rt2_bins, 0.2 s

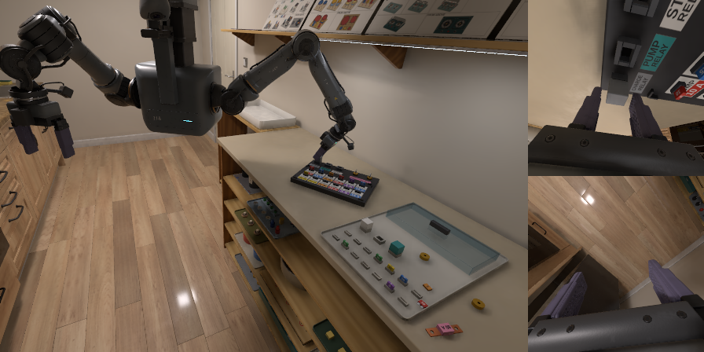R 566 -113 280, 0 0 -100, 0 100 0, 94. L -76 630 67, -20 -42 -89, 90 -44 0, 44. Base. Camera 1123 503 572, -88 -9 -47, -13 99 5

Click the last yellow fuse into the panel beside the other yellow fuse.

0 128 128 128 128 128 128 0 139 131 143 132 127 126 196 128 128 128
